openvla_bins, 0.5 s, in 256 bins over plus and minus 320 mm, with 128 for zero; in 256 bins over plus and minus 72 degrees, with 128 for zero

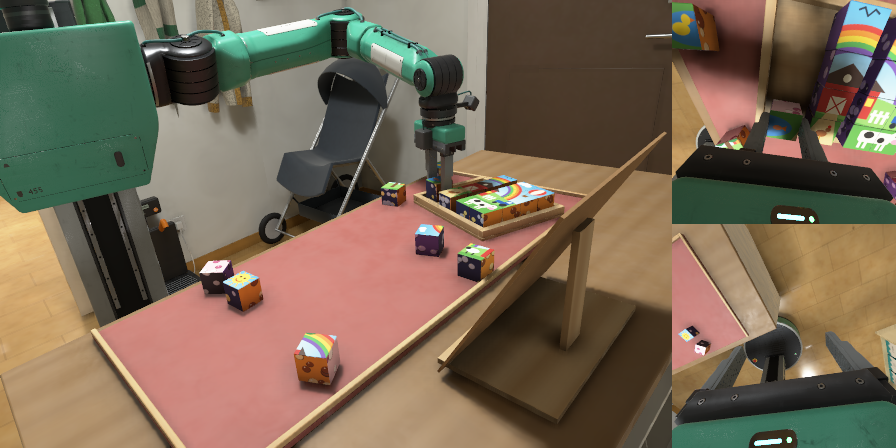R -491 -53 385, 11 91 41, -88 28 -38, 110. L 213 -89 937, 11 90 42, 38 36 -85, 39. Base. Camera 385, -11 -91 -41

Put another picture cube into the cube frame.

128 128 128 128 128 128 255 129 133 124 128 128 128 82 128 128 128
